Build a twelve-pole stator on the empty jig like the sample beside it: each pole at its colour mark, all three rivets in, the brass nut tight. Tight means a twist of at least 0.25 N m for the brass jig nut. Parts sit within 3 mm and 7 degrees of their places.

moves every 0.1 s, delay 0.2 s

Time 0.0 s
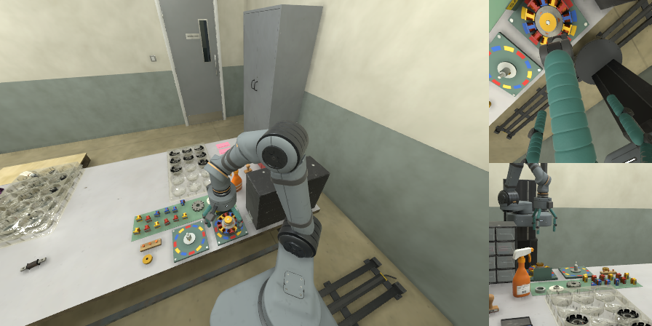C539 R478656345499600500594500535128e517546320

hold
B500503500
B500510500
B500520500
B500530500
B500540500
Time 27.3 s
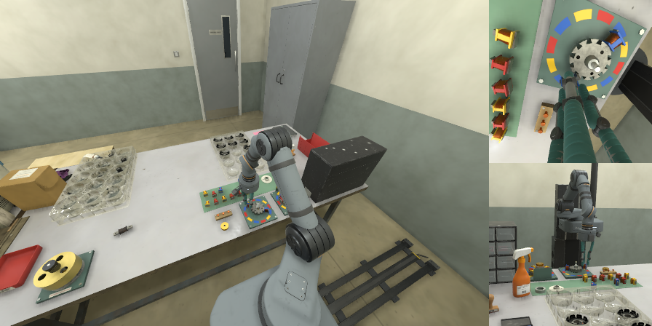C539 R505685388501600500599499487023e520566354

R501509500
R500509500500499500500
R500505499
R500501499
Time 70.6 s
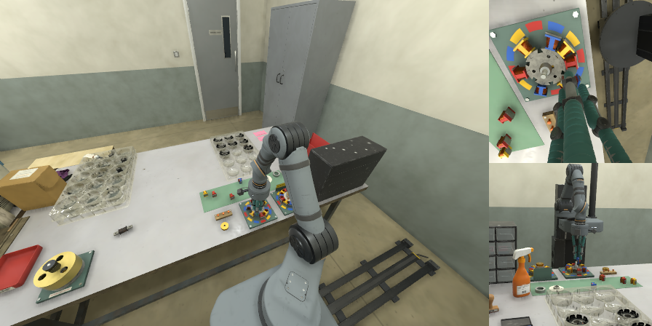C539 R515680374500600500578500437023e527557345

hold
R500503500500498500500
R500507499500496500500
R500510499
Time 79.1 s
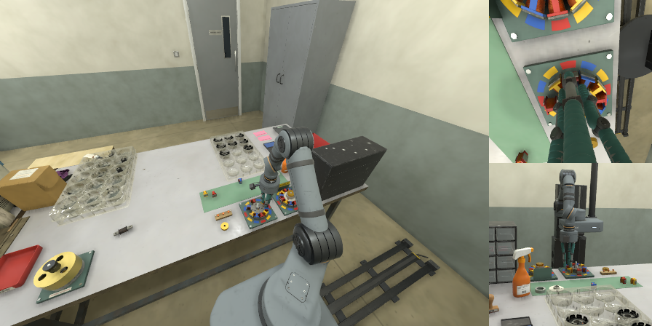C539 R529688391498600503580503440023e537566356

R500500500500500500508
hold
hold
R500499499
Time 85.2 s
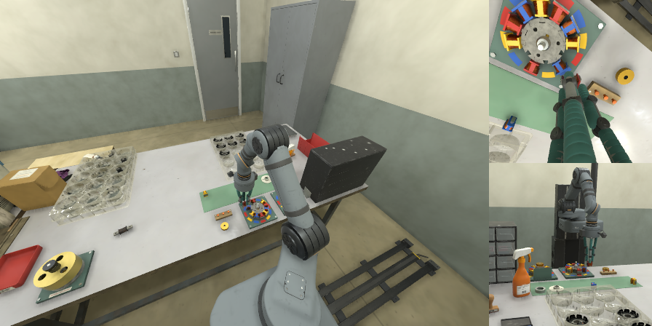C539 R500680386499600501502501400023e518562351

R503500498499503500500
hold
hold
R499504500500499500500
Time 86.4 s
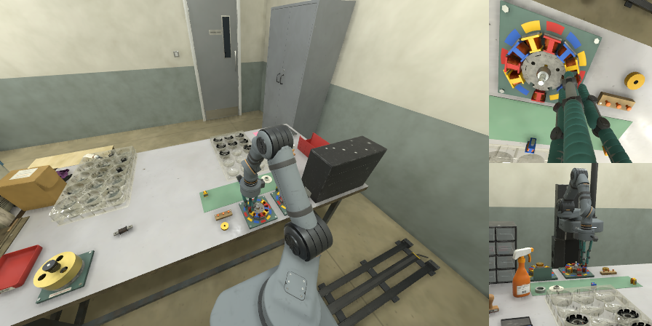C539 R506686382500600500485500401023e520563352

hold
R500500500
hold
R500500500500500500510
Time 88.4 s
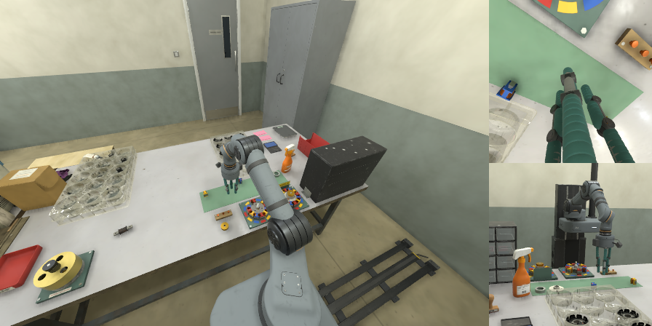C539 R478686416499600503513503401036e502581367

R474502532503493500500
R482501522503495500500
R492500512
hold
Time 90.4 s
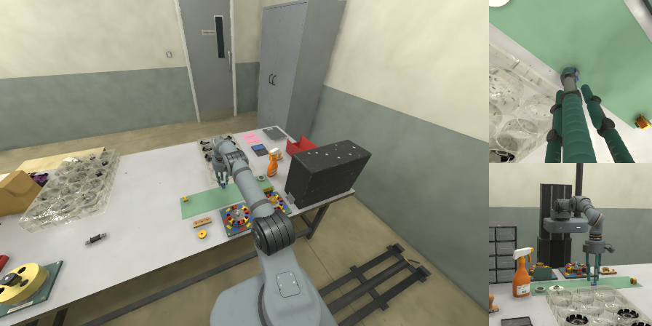C539 R465687433498600507525507403036e490602375

hold
hold
R500504500
R501508500
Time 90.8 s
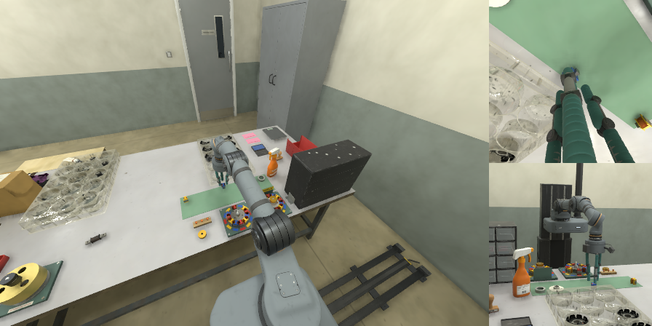C539 R465687433498600507525507403036e489602375

R501510500
R500509499
hold
R500502500
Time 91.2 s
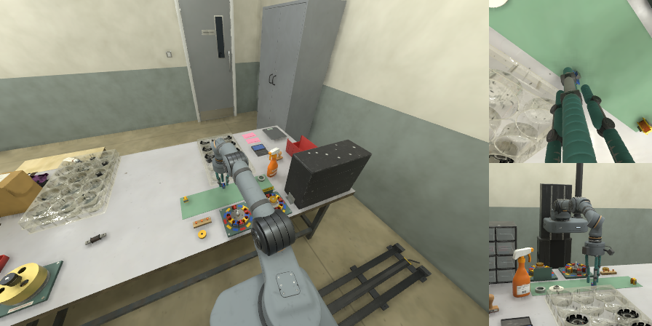C539 R465690433498600507525507403036e489603375

hold
hold
R499499500500500500464
hold
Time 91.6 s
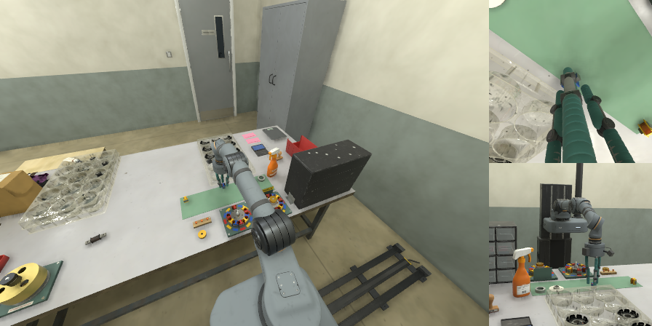C539 R465692433498600507525507403036e489604375

R500500500
hold
hold
hold
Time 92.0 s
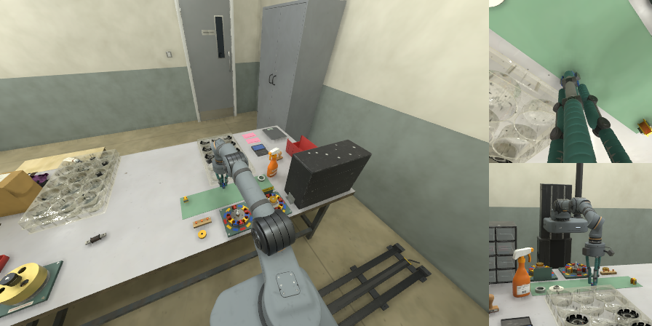C539 R465691433498600507525507403023e489604375

R501499500
R501492500
R500482499
R503471494500501500500
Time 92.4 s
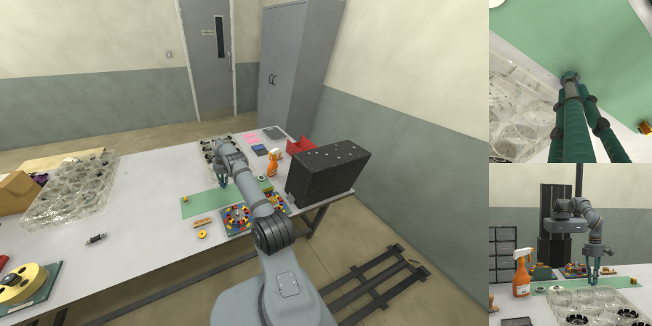C539 R465691432498600507525507403023e489604375

R507466487500503500500
R515475476499507500500
R522490466499510500500
R526499459499511500500
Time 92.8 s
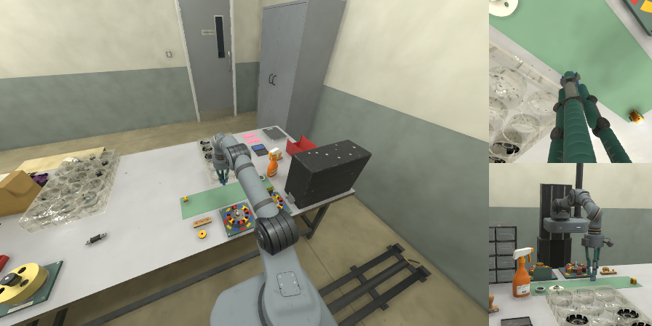C539 R467679429498600508522508403023e491592372

R527501455499512500500
R528502453498512499500
R529503453498512499500
R528503455498512500500
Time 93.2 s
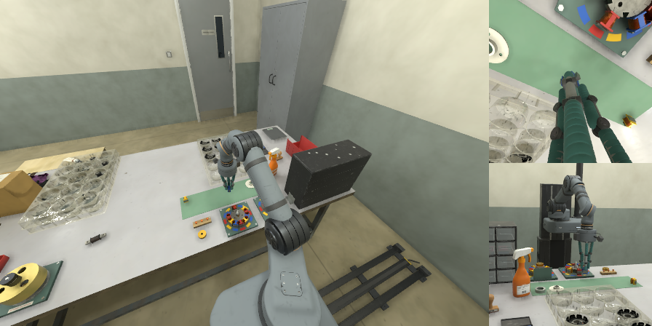C539 R477678412498600508505508400023e500574363

R526502457499512500500
R521502464499509499500
R515502475498506499500
R508501487498504499500
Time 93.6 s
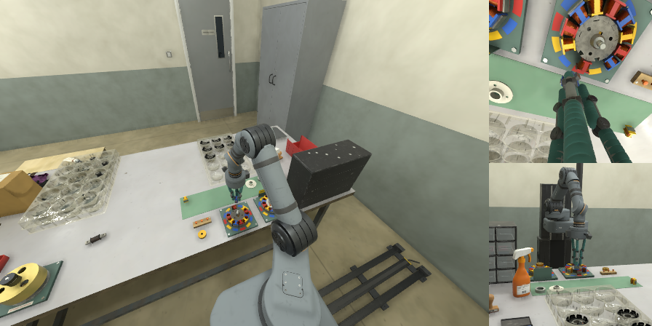C539 R488679393499600508488508401023e507563354

R503501495
hold
hold
hold
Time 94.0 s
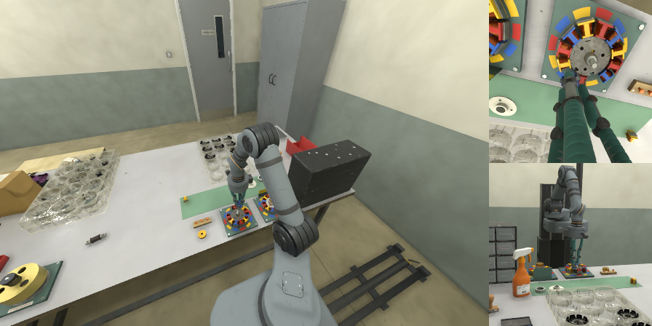C539 R491680388501600507483507402023e509561351

hold
R500503501
R500506501499500500500
R499509501
R499510500e500509504
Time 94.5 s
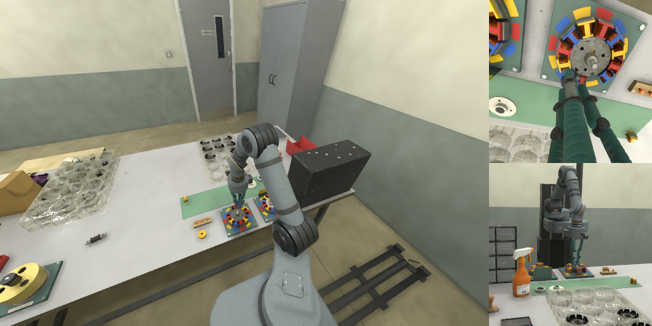C539 R491681388501600506483506402023e509562352

R500509499e501507502
R501507499
R501508500
R500509500
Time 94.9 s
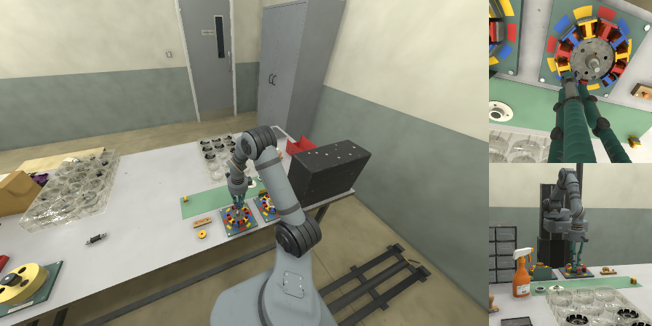C539 R491685388501600506483506402023e508564353

hold
hold
hold
R500500500
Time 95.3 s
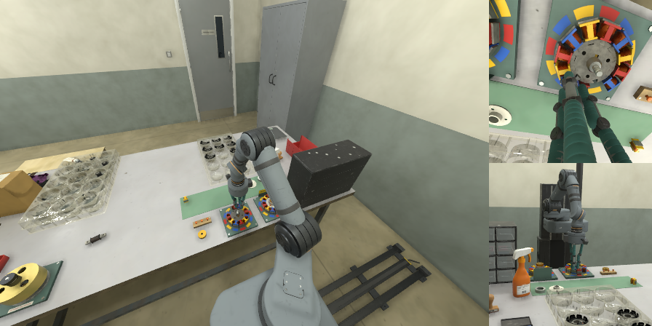C539 R491688388501600506483506402023e508566355

R500501500500500500510
R500500500500500500508
hold
hold
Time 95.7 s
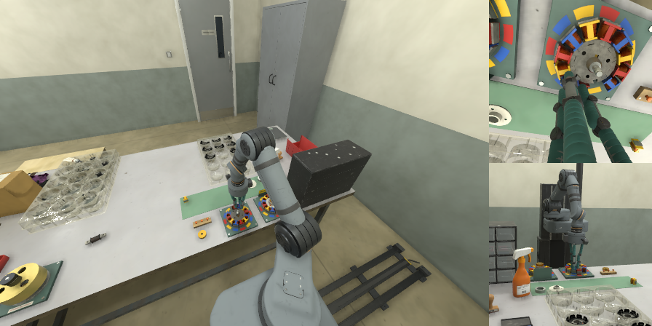C539 R491688388501600506483506402025e508566355

R500500500500499500500
R498496502500494500500
R495492505500486499500
R491492509500473499500
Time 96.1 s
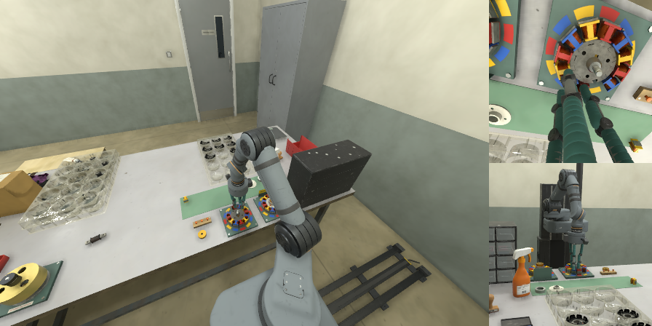C539 R491687388501600506485506401031e508566355

R487495513499462498505
R484499515499457498500
R483501516499454498500
R484501515499453498500
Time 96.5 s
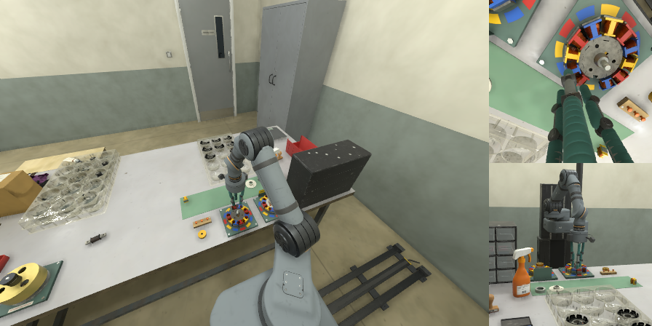C539 R487684393500600505528505404032e506566355

R483501515500452498500
R484502516500452499500
R483502516499451499500
R484502516499452499500
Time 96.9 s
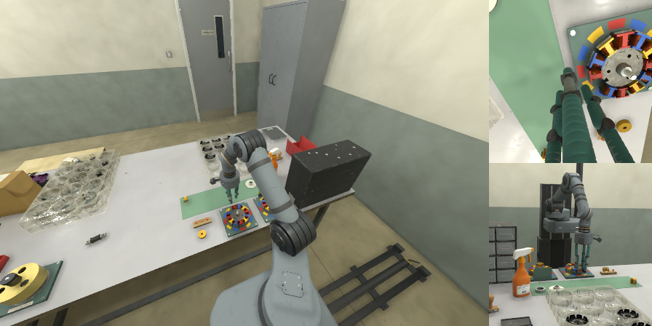C539 R480685399500600504583502444036e502571359

R483502515500452499500
R484502516500452499500
R483501516500452499500
R484502516500453499500
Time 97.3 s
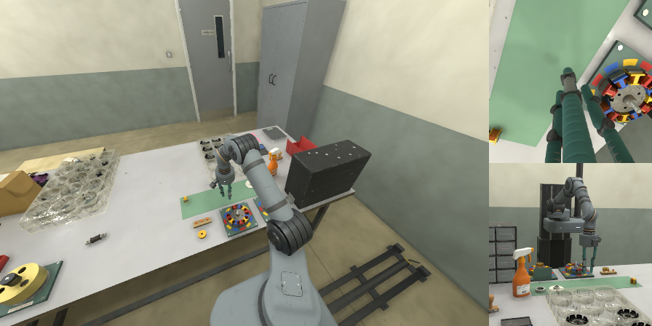C539 R473686406500600503599500513036e498577363

R484502515500452499500
R483502515500452499500
R483501516500452499500
R484502517500452500500
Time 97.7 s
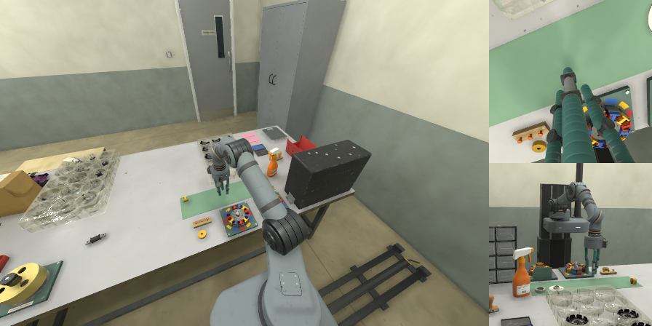C539 R466686413500600502567498574036e492584366

R484502516500453500500
R484502515500454500500
R485501514500457499500
R489501511500467499500
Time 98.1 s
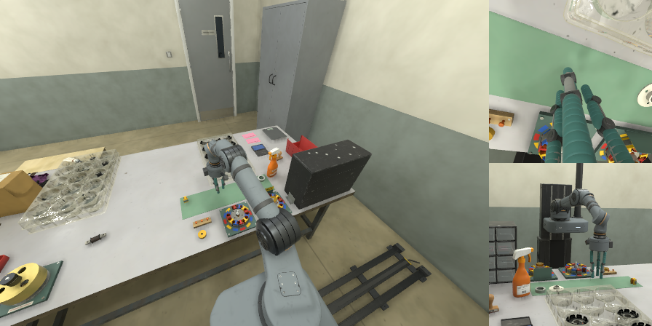C539 R459687419499600501504499600036e487592370

R492501508500478500500
R496501504500489500500
R499500501501496500500
hold
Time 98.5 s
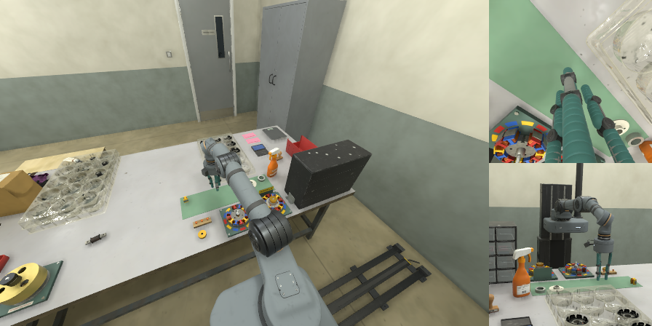C539 R455687424500600501462499592036e482602372

hold
B500501500
B500508500
B500521500
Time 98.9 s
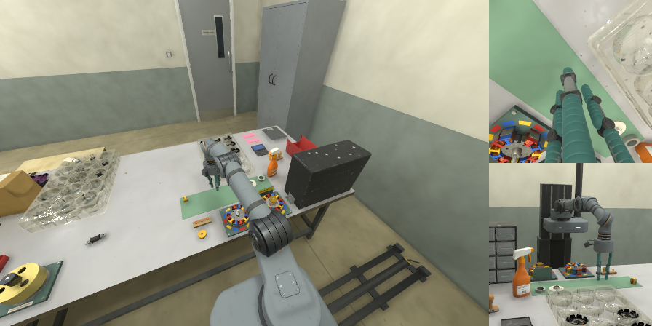C539 R455687424500600502460498592036e482601372

B500536500
B500548500
B500557500
R499500500500500500500 B500561500
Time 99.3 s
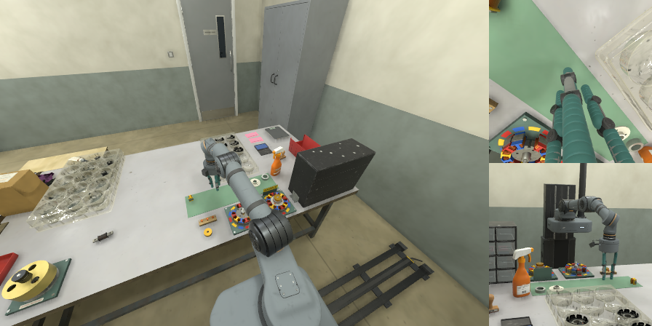C539 R455687424499600501460498592036e484601372

B500560500
B500555500
B500546499
R502500501 B500534499
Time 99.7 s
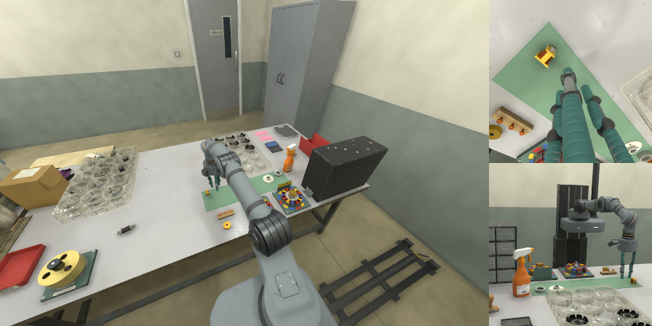C539 R455687424499600502460498592036e482601372

B500520500
hold
hold
hold
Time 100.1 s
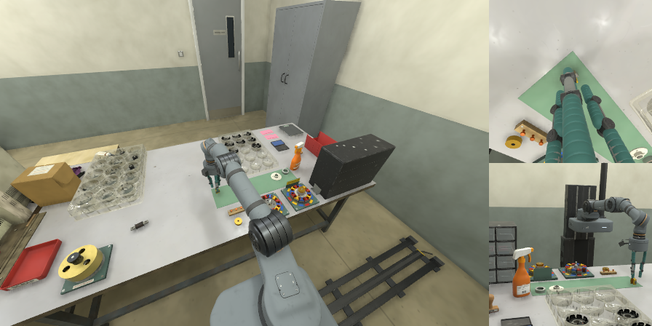C539 R455687424500600502460498592036e483602372

hold
hold
hold
hold
